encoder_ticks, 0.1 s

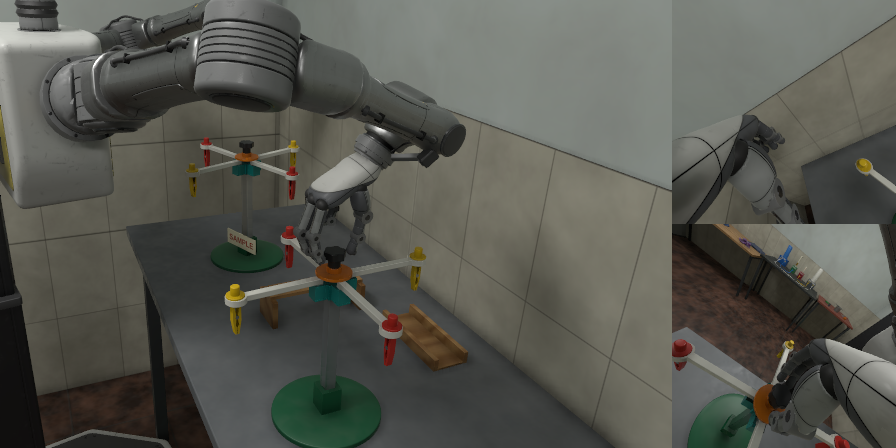R joints 84 108 -102 104 -64 103 18, 322 -517 309, 1 1 -100, -98 19 -1, 42, tips 14 21 134, 26 80 135, 7 79 135, -11 44 71. L joints 68 62 -44 119 62 -93 64, 659 230 432, 0 0 -100, -100 0 0, 104, tips 9 10 133, 25 -112 135, 7 -113 135, -11 -113 131. Torso joints 766. Base. Camera -200 -1175 705, 57 72 -39, 80 -60 5
3002,3274,884,3236,1314,3220,2256,42,14,21,134,26,80,135,7,79,135,-11,44,71,2821,2753,1549,3398,2754,992,2777,104,9,10,133,25,-112,135,7,-113,135,-11,-113,131,766,0,0,2048

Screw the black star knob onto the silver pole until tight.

3095,3256,830,3315,1163,3261,2060,42,14,21,134,26,80,135,7,80,135,-11,44,71,2820,2753,1549,3399,2753,992,2778,104,9,10,133,25,-112,135,7,-113,135,-11,-113,131,767,0,0,2048
